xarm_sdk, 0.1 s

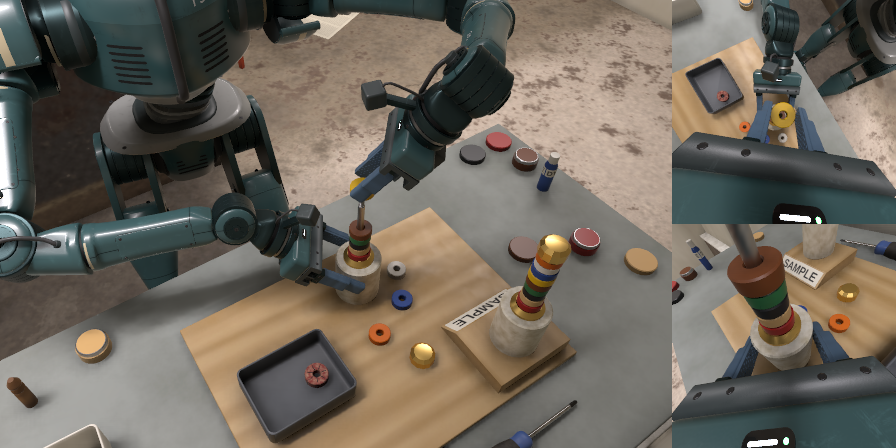R 448 167 70, 34 78 -53, 92 -40 1, 71. L 450 173 255, -32 -47 -82, -84 55 1, 33. Base. Camera 932 -81 784, -60 27 -75, 40 92 0
right.set_servo_cartesian([448.0, 167.4, 69.7, 179.2, -58.0, 67.3])
right.set_gripper_position(552)
left.set_servo_cartesian([449.7, 173.1, 254.6, 179.3, -34.5, -122.8])
left.set_gripper_position(254)
base.move(0.0, 0.0, 0.0)

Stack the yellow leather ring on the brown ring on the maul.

right.set_servo_cartesian([448.0, 167.5, 69.7, 178.9, -57.9, 67.4])
right.set_gripper_position(476)
left.set_servo_cartesian([450.7, 172.8, 247.6, 179.5, -34.5, -122.9])
left.set_gripper_position(4)
base.move(-0.1, 0.0, 0.0)
